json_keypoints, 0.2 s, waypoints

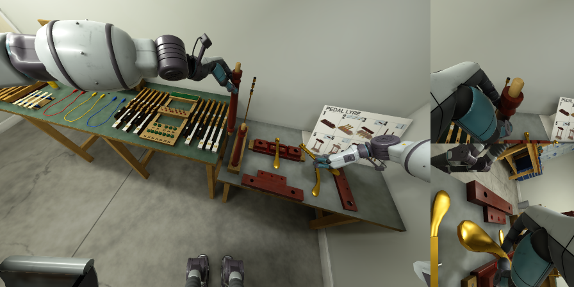R 560 -526 118, 52 32 -80, -49 87 3, 2, tips 24 42 133, 27 73 136, 9 56 78. L 658 -53 477, -6 -73 -68, -100 7 1, 10, tips 22 -37 153, 23 -79 154, 9 -56 79. Base. Camera 155 2 790, 59 2 -81, 3 -100 0
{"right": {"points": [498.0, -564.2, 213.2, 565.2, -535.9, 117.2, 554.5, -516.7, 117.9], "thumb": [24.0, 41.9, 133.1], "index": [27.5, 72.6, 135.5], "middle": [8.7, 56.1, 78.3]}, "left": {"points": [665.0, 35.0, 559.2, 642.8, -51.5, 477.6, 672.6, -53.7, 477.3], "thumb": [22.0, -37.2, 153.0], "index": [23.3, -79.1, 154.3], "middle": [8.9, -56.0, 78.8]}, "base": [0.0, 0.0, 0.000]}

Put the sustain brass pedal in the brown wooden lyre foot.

{"right": {"points": [511.5, -523.0, 212.1, 582.3, -504.7, 116.4, 575.7, -485.8, 117.3], "thumb": [25.2, 55.3, 126.5], "index": [29.8, 58.5, 127.4], "middle": [8.7, 56.1, 78.2]}, "left": {"points": [664.4, 35.4, 559.6, 647.2, -51.5, 478.0, 667.1, -52.9, 477.8], "thumb": [24.8, -60.3, 146.0], "index": [27.2, -55.3, 146.3], "middle": [8.9, -56.1, 78.9]}, "base": [0.1, -0.1, 0.000]}
